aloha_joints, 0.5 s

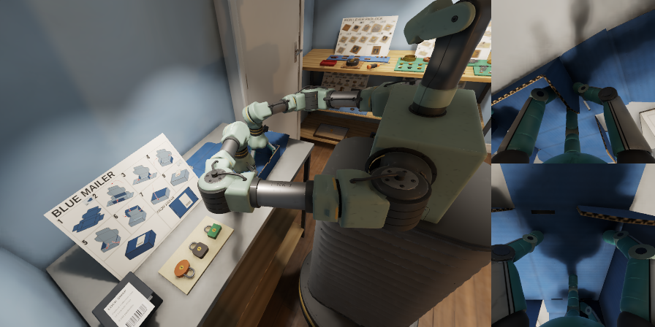R joints 75 19 -77 85 116 -119 -50, 535 -73 17, -1 1 -100, -90 45 1, 101, tips 0 -58 146, 51 29 146, -51 30 147. L joints 86 23 -93 92 120 -104 16, 508 83 27, -2 0 -100, -6 100 0, 0, tips 0 8 145, 5 -6 145, -5 -6 145. Torso joints 339. Base. Camera 94 582 677, 48 -59 -65, -84 -53 -13
[1.499, 0.404, -1.621, 1.613, 2.090, -1.812, 0.271, 0.00, 0.000, 0.008, 0.145, 0.005, -0.006, 0.145, -0.005, -0.006, 0.145, 1.313, 0.336, -1.342, 1.481, 2.030, -2.075, -0.873, 0.71, 0.000, -0.058, 0.146, 0.051, 0.029, 0.146, -0.051, 0.030, 0.147, 0.339, 0.000, 0.000, 0.000]

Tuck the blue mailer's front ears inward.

[1.495, 0.403, -1.621, 1.612, 2.082, -1.810, 0.271, 0.22, 0.000, 0.026, 0.147, 0.025, -0.014, 0.147, -0.025, -0.014, 0.146, 1.284, 0.338, -1.342, 1.492, 1.989, -2.063, -0.888, 0.61, 0.000, -0.057, 0.147, 0.047, 0.026, 0.148, -0.047, 0.033, 0.148, 0.339, 0.000, 0.000, 0.000]
